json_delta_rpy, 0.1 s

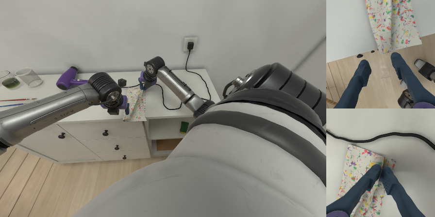R 553 -402 838, 49 5 -87, -64 -65 -40, 1. L 455 -184 902, 30 -17 -94, -72 -69 -10, 40. Camera 90 -57 1339, 41 -47 -78, -75 -66 0

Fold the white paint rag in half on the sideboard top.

{"right": {"position": {"x": 0.0, "y": -0.1, "z": 0.0}, "grip": 0.00}, "left": {"position": {"x": 0.3, "y": -7.2, "z": -8.3}, "rotation": {"roll": -0.1, "pitch": -0.6, "yaw": -1.9}}}
